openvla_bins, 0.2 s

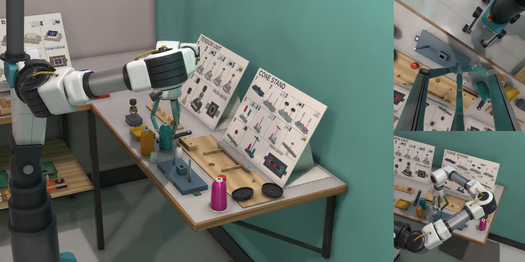R -92 19 2154, 0 91 42, -45 -37 81, 13, tips 0 -13 199, 11 7 200, -11 7 200. Base. Camera 1037, 0 -91 -41

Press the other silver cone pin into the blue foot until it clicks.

130 128 129 128 128 128 17 128 128 128 128 128 128 128 128 128 128 128 128
